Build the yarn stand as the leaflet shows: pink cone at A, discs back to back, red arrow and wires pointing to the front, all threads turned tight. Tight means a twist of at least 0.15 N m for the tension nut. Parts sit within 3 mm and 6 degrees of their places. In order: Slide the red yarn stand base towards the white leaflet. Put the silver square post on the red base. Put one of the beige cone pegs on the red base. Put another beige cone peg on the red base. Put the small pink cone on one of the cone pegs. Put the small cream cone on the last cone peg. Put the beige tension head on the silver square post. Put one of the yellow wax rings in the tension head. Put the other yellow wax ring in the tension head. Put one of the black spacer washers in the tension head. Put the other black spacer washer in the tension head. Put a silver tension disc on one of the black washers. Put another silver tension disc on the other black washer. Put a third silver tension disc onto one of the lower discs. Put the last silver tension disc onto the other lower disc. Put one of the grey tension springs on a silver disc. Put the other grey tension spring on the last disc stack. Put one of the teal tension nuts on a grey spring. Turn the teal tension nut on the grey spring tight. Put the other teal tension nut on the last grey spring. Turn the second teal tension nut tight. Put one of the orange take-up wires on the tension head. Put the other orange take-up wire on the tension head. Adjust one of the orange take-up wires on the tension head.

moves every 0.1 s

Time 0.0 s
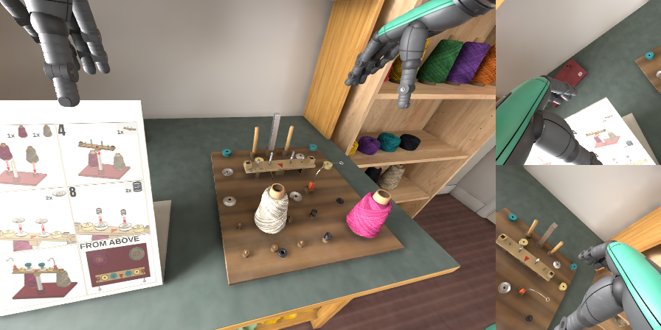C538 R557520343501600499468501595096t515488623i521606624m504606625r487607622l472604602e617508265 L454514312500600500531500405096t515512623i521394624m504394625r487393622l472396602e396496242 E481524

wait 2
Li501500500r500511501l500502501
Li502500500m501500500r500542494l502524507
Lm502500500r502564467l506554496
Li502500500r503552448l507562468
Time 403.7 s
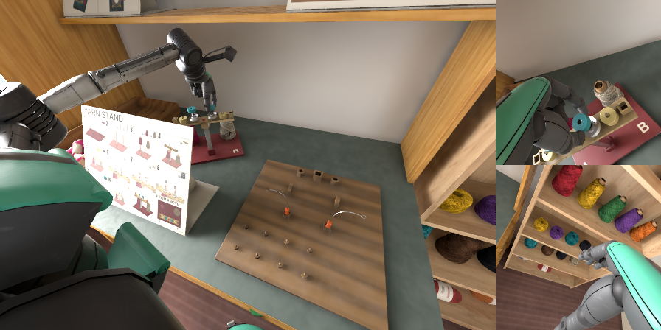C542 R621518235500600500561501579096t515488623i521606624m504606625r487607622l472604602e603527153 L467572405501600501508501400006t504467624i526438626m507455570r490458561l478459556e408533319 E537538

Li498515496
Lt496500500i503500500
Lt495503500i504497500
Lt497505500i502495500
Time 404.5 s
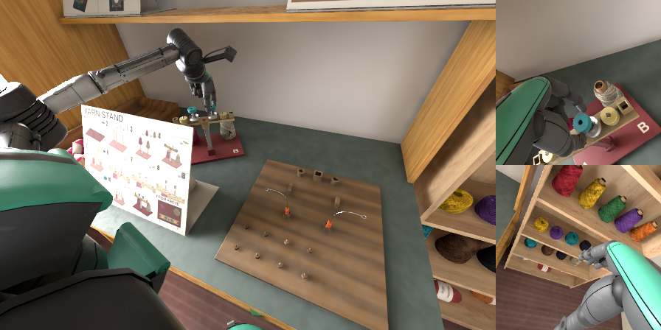C542 R621518235500600500561501579096t515488623i521606624m504606625r487607622l472604602e603527153 L467573405501600501508501400016t509474624i522431626m507455570r490458561l478459556e409533318 E537538

Lt508496499i494505499
Lt503488498i499512498
Lt501484497i502516497
Lt498487497i502514497
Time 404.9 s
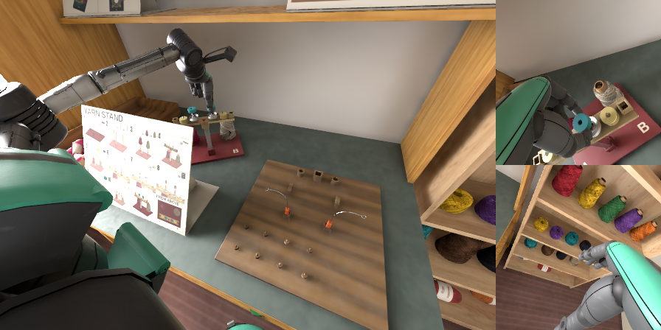C542 R621518235500600500561501579096t515488623i521606624m504606625r487607622l472604602e603527153 L467573405501600501508501400012t516472624i515433625m507455570r490458561l478459556e409533318 E537538

Lt497487497
Lt496487496i503514496
Lt496486497i504514496
Lt496485497i505515496
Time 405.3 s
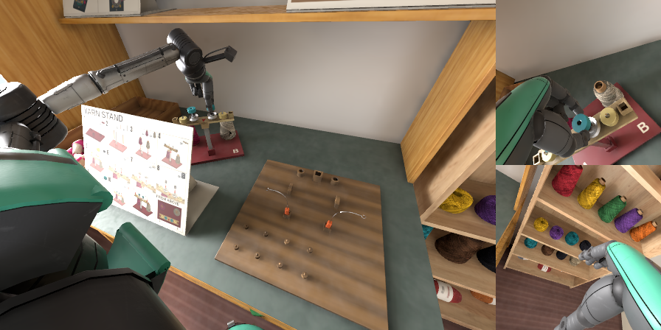C542 R621518235500600500561501579096t515488623i521606624m504606625r487607622l472604602e603527153 L467573405501600501508501400011t512471624i517434626m507455570r490458561l478459556e409533318 E537538

Lt497484497i505515496
Lt499483497i504516496
Lt501483497i502516496
Lt502483498
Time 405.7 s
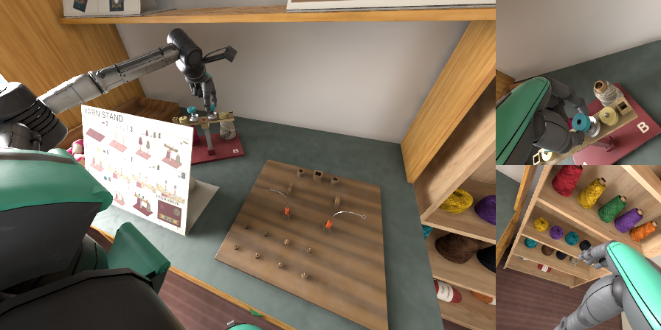C542 R621518235500600500561501579096t515488623i521606624m504606625r487607622l472604602e603527153 L467573405501600501508501400006t504468624i526438626m507455570r490458561l478459556e409533319 E537538

Lt496498500i503502500
Lt495501500i504499500
Lt496503500i504497500
Lt501506500i500494500
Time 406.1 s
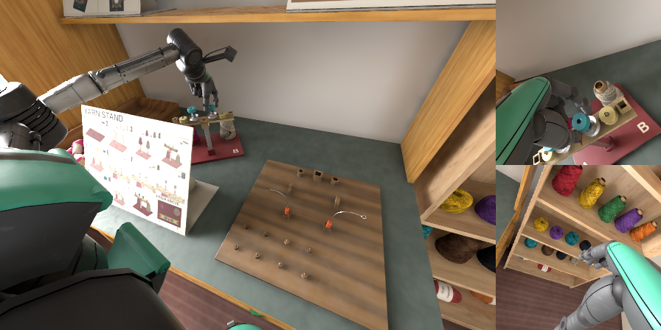C542 R621518235500600500561501579096t515488623i521606624m504606625r487607622l472604602e603527153 L467573405501600501508501400004t498467624i531439626m507455570r490458561l478459556e408533319 E537538

Lt509508500i492492500
Lt516508500i485492500
Lt516506500i485495500
Lt510500499i491502499
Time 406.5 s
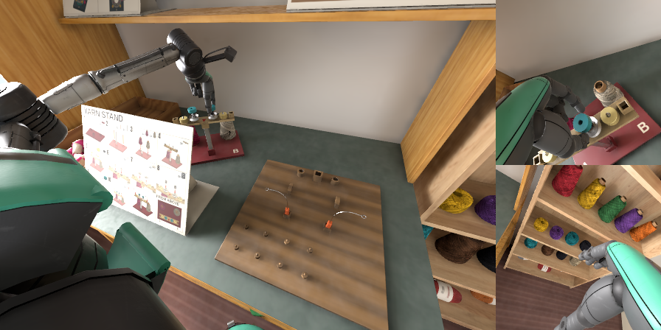C542 R621518235500600500561501579096t515488623i521606624m504606625r487607622l472604602e603527153 L467573405501600501508501400017t512475625i518430626m507455570r490458561l478459556e409533318 E537538

Lt504491498i497510498
Lt501485497i501515497
Lt498486497i502515497
Lt497487497
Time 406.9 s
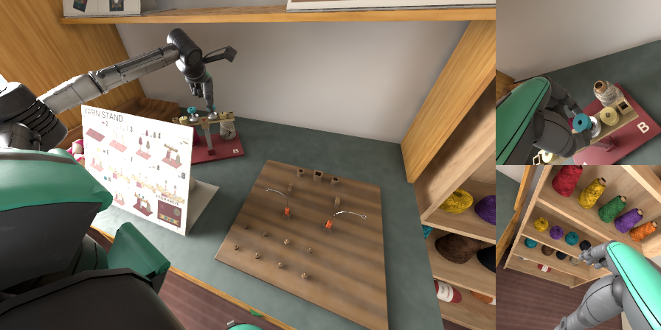C542 R621518235500600500561501579096t515488623i521606624m504606625r487607622l472604602e603527153 L467573405501600501508501400012t516471624i515434625m507455570r490458561l478459556e409533318 E537538

Li503514496
Lt497486497i504514496
Lt497485497i505514496
Lt496483497i505515496
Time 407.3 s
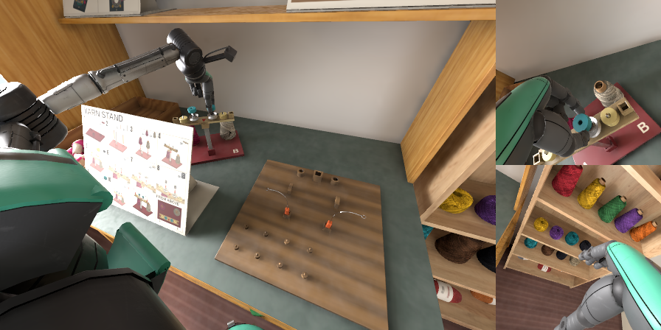C542 R621518235500600500561501579096t515488623i521606624m504606625r487607622l472604602e603527153 L467572405501600501508501400011t511471624i520435626m507455570r490458561l478459556e408533318 E537538

Lt497483497i505516496
Lt498482497
Li500516496
Lt495496500i503503500
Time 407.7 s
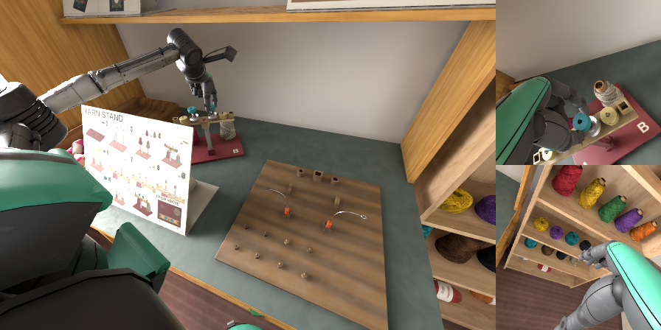C542 R621518235500600500561501579096t515488623i521606624m504606625r487607622l472604602e603527153 L467572405501600501508501400005t504467625i527439626m507455570r490458561l478459556e409533319 E537538

Lt494499499i504500499
Lt493501499i505498499
Lt497503499i501496499
Lt505507500i495493500
